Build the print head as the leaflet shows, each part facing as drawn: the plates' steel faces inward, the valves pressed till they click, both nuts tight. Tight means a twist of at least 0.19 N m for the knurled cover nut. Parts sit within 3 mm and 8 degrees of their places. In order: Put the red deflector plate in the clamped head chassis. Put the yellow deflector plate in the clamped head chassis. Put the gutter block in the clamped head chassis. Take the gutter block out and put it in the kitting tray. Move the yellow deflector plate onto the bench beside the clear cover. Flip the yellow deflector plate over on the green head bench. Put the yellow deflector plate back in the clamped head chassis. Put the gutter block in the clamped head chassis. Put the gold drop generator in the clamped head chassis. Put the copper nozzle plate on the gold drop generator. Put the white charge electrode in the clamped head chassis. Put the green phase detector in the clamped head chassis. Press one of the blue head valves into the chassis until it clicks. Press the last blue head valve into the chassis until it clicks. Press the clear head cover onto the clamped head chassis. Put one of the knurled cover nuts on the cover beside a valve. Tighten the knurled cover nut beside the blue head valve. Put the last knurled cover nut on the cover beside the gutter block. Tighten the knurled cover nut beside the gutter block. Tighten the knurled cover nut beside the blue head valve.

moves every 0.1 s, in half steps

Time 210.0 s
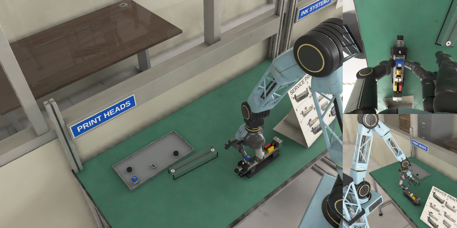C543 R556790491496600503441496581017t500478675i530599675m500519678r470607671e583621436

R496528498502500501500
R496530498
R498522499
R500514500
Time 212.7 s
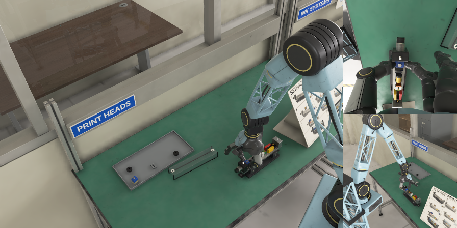C543 R555798491496600503441495581017t500479675i530595676m500519677r470607671e578625442

R500520500
R500526500
R499528502
hold
hold
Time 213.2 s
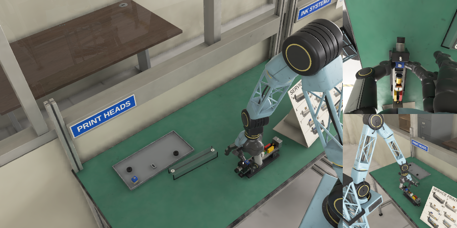C543 R555799491496600503441495581017t500479674i530595676m500518676r470607671e578626443

hold
R497512501
R499500502
R500496500
R500494500
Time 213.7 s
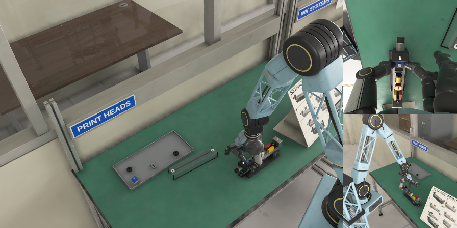C543 R555798491496600503441495581017t500478674i530595676m500518677r470607671e579625442

R500494500
hold
R500494500
hold
Rt500520492m500470485
Rt500507498m500489496
Rt500499500m500500501
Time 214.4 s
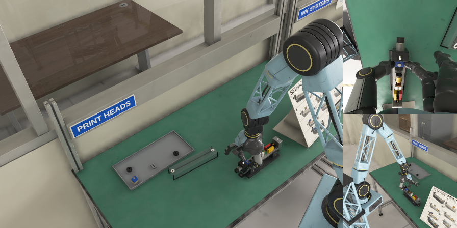C543 R555798491496600503441495581018t500477675i530595676m500518678r470607671e579625442

Rm500501500
Rt500500499
Rt500500499m500500499
R500500500t500498499m500502499
hold
Rt500498500
Ri500507497m500502500r500504497
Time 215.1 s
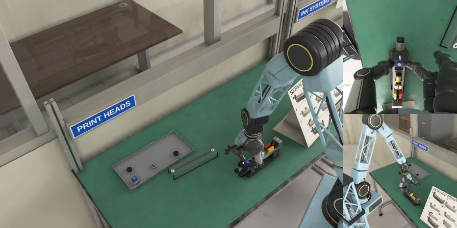C543 R555798491496600503441495581025t500474675i530595676m500522677r470607671e579625442

Ri500516491m500503501r500508495
Rt500499501i500517491r500506496
Ri500516490r500512491
Ri500515489m500501500r500511491
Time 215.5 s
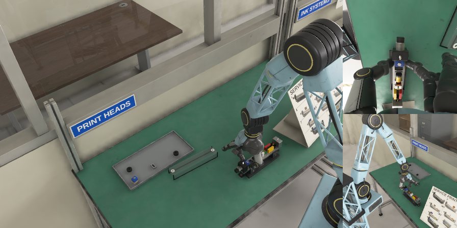C543 R555798491496600503441495581029t500472675i530613667m500525678r470615666e579625442

R500494500t500499501i500511491m500502500r500508494
R496466500500494500500r500505495
R485434499500484500500t500499500i500504497r500503497
R447420497504466502500r500503497
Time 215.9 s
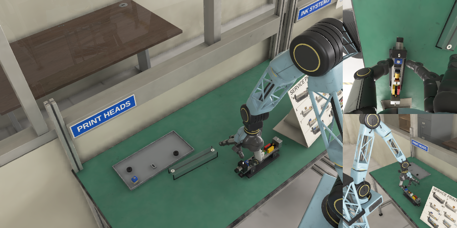C543 R554791491496600503437495577032t500471676i530624658m500526678r470621661e583622436

R410428495507452504500
R383446494511448506500
R374460494513448509500i500502498r500505496e487498477
R369472491516450513500i500502498
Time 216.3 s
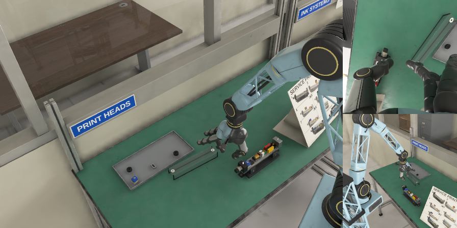C543 R531778490489599508414487549032t500471676i530623658m500527678r470622659e585619429

R366482492516452513500r500503497
R365488494514454512500
R365494494511454508500
R363498493510454503500
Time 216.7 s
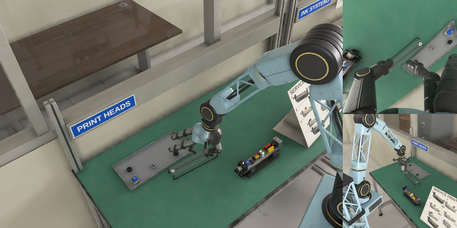C543 R502775489479597512404478515032t500471676i530623659m500527678r470625657e577622430

R362502495507454499500i500503497
R362508495504454497500
R364514496501454494500
R369518496499456488500
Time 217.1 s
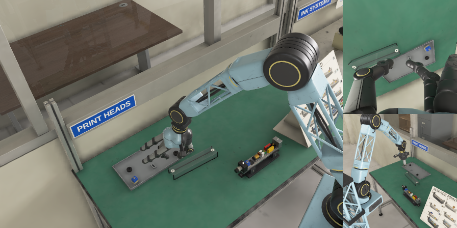C543 R473776487480598508404481481032t500471676i530622659m500527678r470625656e561631436

R375522497497458485500
R384528497495460484500
R394532498494460486500
R402540497496460486500
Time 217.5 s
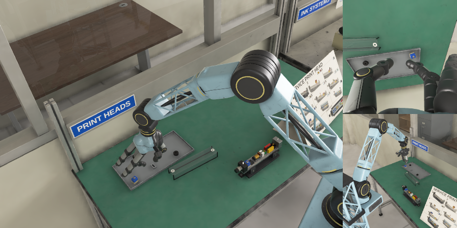C543 R448782486491600500412492452032t500471676i530622659m500527678r470625656e542648445

R409556497498460492500
R415570498498460495500
R442574498499468497500e445580518
R471570498500478500500e465554511
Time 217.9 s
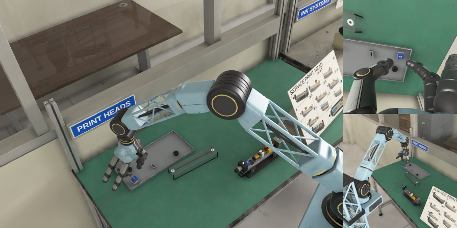C543 R432793485498600497427496431032t500471676i530622659m500527678r470625656e527668451

R494544499e487524507
Re500504504
R502500501501500503500
hold
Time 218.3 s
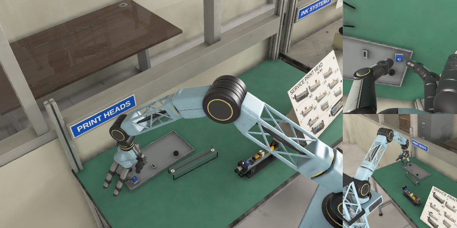C543 R430801485498600497432496427032t500471676i530622659m500527678r470625656e525672452

hold
hold
R499512502499502502500
R497528505497504501500
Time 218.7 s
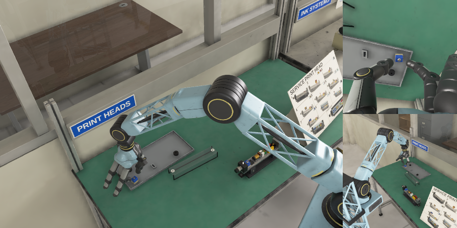C543 R430802485497600497432496427032t500471676i530622659m500527678r470625656e525672452

R498534504
R500528500t500502500i500502498m500498500
R501516498t500505500m500494500
R502508501t500508500m500491500
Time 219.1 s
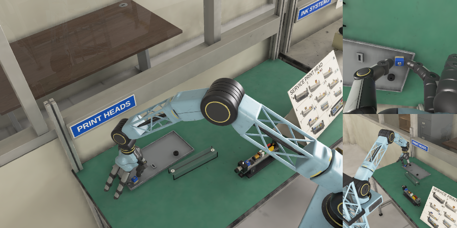C543 R430808486497600496431495428029t500473676i530622660m500525678r470625656e523676453

Ri500503497m500495500
R500502500t500505500m500494500
Rt500503498i500503497m500492497r500498501
Rt500511496i500499500m500480492r500493506
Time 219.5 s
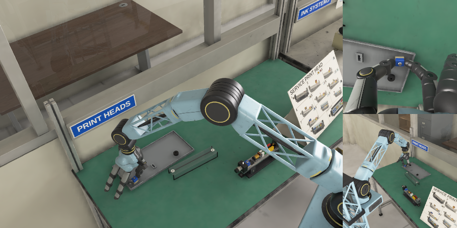C543 R430808486497600496431495428020t500477676i530621661m500520678r470624658e523676454

Rt500518492i500496503m500470486r500493506
Rt500520492i500494505m500469485r500492506
Rt500521491i500495504m500469485r500492506
Ri500496503r500492506
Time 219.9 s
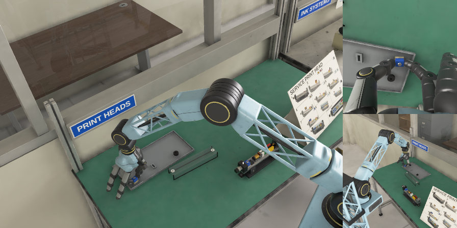C543 R430808486497600496431495428018t500478675i530613667m500519678r470615664e523676453

Rt500520492r500492505
R500498500i500497502r500492505
R500492500r500492505
R500484500r500492505
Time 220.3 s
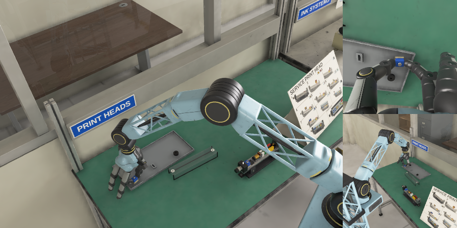C543 R430807486497600496431495428018t500478675i530608670m500519678r470604671e523676453

R502470501i500499501r500492504
R502464501i500498501r500493504
R500472500i500499500r500494503
hold
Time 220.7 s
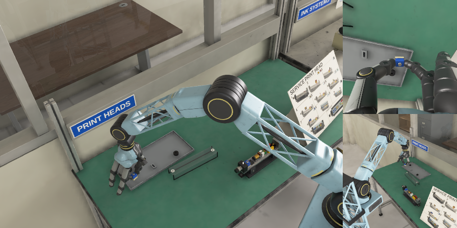C543 R430802486497600496431495428018t500478675i530604673m500519678r470597676e525672453

R500500500
hold
R503494499500502500500
R515466501502512501500
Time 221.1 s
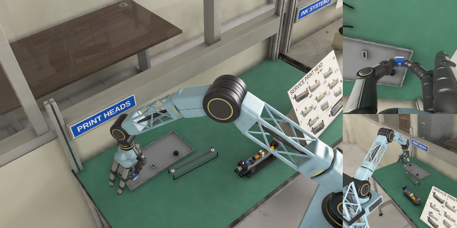C543 R431801486497600496430495429018t500478675i530602674m500519678r470595676e525672453

R533438502502524501500
R562430503502534505500
R584444504502540508500
R601456506503542511500e573404464
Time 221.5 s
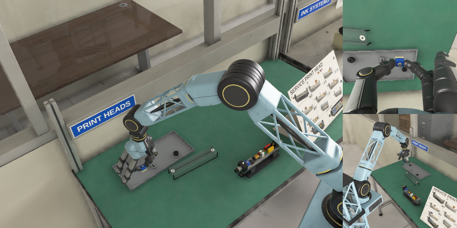C543 R445788487491600500414492449018t500478675i530602674m500519678r470595676e536656448

R608462506504540514500
R613470506505540516500
R622476509505540516500
R628480507503542515500
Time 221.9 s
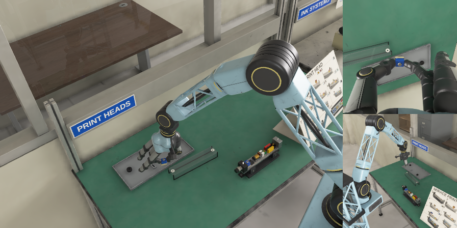C543 R469782488480598508404482477018t500478675i530602674m500519678r470595676e554637440

R630486506501542512500
R630488508498540508500
R630492508496540503500
R631494509494542499500
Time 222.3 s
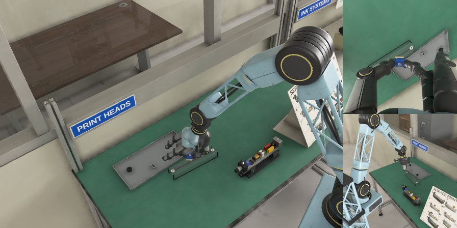C543 R494780490476596513403476503018t500478675i530602674m500519678r470595676e571626435

R630498508492542498500
R628500511491542495500
R628504511490542490500
R627506509484542487500
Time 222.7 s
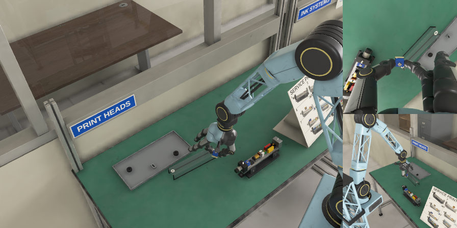C543 R525780492484598513410480538018t500478675i530602674m500519678r470595676e582620431

R626510510483544484500
R627516513483548484500e507498499
R625522512486550488500e503502506
R611530509490548490500
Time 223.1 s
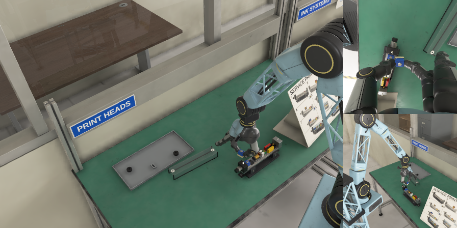C543 R552784494495600505428492569018t500478675i530602674m500519678r470595676e586619432

R578540507494542494500
R543540505497530496500
R517524502499516497500
R504506502501504498500
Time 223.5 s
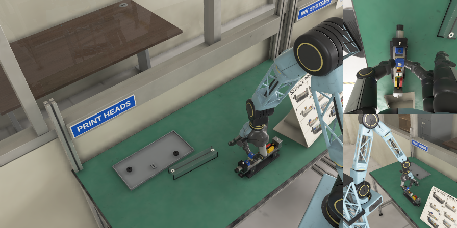C543 R561790495497600504443495582018t500478675i530602674m500519678r470595676e584622436

hold
hold
hold
hold
R500514500
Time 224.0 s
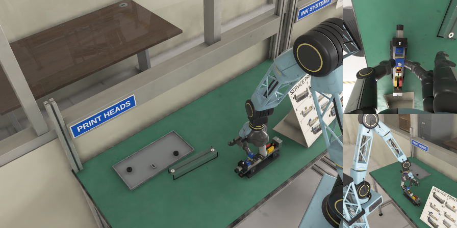C543 R560790495498600504442495581018t500478675i530602674m500519678r470595676e583622436

R500528500
R500530500
R500522500
R503514499
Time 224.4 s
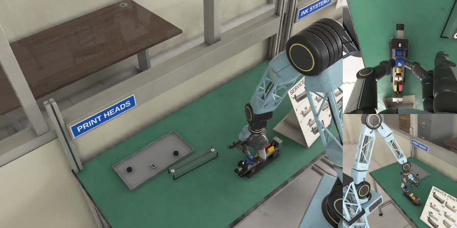C543 R561795495498600504442495581018t500478675i530602674m500519678r470595676e580624441

R500508500
R499504502502500501500
R499502502
R500502500
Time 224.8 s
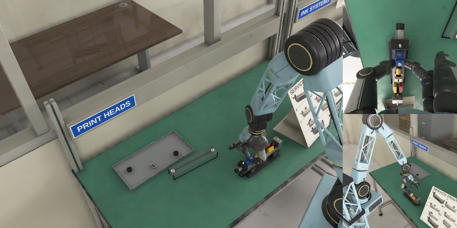C543 R560797495498600505442495581018t500478675i530602674m500519678r470595676e579625442

R501502498
hold
R503502499
R504502502
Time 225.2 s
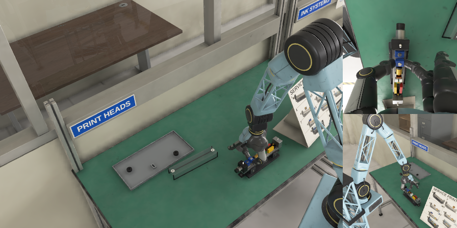C543 R561797495498600505442494581018t500478675i530602674m500519678r470595676e579625442

hold
R501502503
R499502502
hold
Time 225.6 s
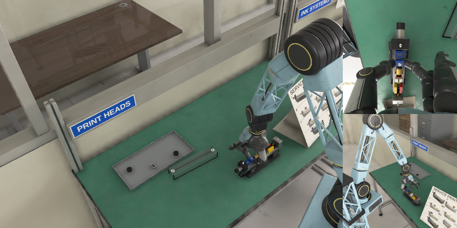C543 R561797495497600505442495581017t500478675i530602674m500519678r470595676e579625443

R500504500
R500506500
R500506500
R500504500
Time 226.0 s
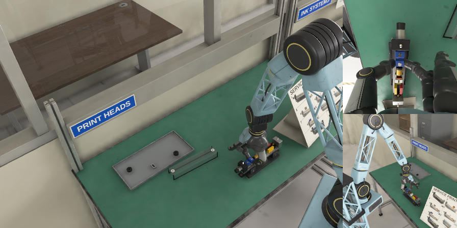C543 R561798495498600505442495581017t500478675i530602674m500519678r470595676e579625443

hold
hold
Rt500523490m500465482
Rt500525489m500461479
R499504502t500526488
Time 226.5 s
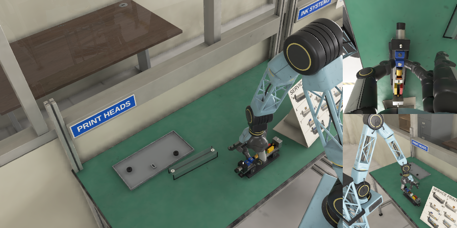C543 R561798495498600505442494581017t500478675i530602674m500518678r470595676e579625443

Rm500461478
R500506500
R500512500
R499516502
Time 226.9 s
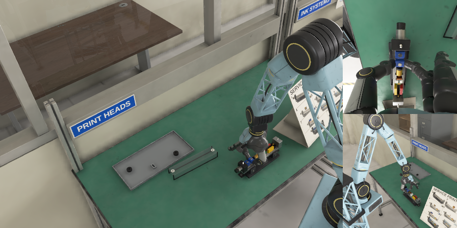C543 R561798495497600505442494581017t500479675i530602674m500519677r470595676e579625444

R499522502
R499526502
R499526502
hold
hold
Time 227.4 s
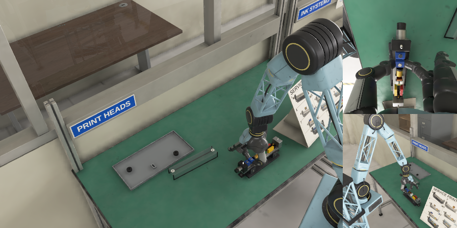C543 R561799495497600505442494581017t500479674i530602674m500519676r470595676e578626444

hold
R499510502
R499500502
R499496502
R499492502
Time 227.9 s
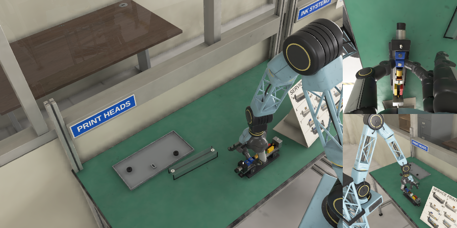C543 R561799495498600505442495581017t500478674i530602674m500518677r470595676e579626443

hold
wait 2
Rt500514495i500503498m500479492
Rt500501500i500501500m500499500
Rt500499500m500501500
